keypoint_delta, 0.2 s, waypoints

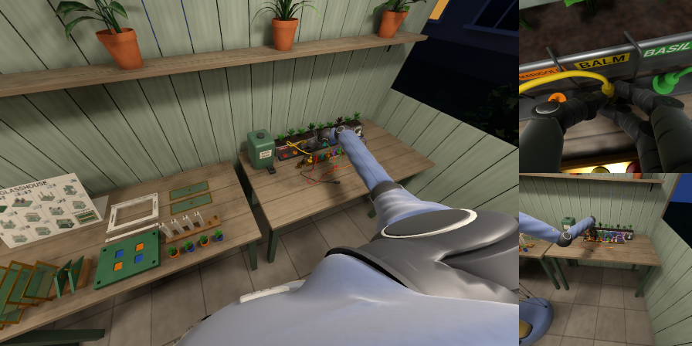R 342 835 982, -20 83 52, 98 13 17, 0, tips 0 -8 173, 15 18 179, -15 1 174. Base. Camera 1734, 0 75 66, 100 0 0

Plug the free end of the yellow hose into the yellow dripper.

R499513502501502498501502498t500530482i500465483m500482490 B500500500
